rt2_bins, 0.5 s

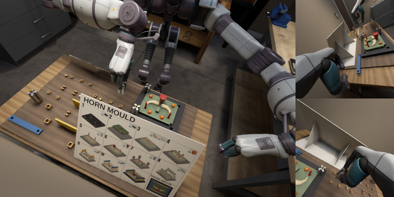R 744 -153 996, 6 -1 -100, 97 -25 6, 10, tips 21 36 153, 24 76 155, 9 55 79. L 930 301 956, 3 -13 -99, -26 96 -13, 8, tips 24 -38 133, 26 -79 135, 9 -54 93. Base. Camera 1136 -41 1494, -57 1 -82, -16 98 13

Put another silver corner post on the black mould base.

0 102 221 128 128 129 128 255 128 128 128 128 128 128 128 128 128 128 128 128 128 128 128 237 128 128 128 128 128 128 128 128 128 128 128 128
